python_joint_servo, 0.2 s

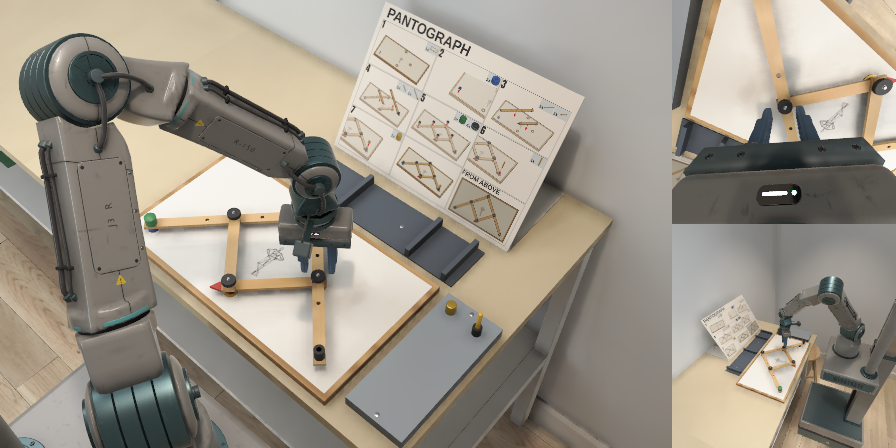R joints -61 39 -62 126 51 46 109, 448 76 880, 0 0 -100, -58 81 0, 34. Torso joints 497. Camera -96 -452 1853, 49 44 -76, 65 -76 -2
arm.servo_j([-1.065, 0.686, -1.081, 2.202, 0.895, 0.797, 1.904])
arm.gripper.move(0.034)
torso.move(0.497)

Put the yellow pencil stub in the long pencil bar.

arm.servo_j([-1.030, 0.621, -1.096, 2.180, 0.795, 0.814, 1.764])
arm.gripper.move(0.031)
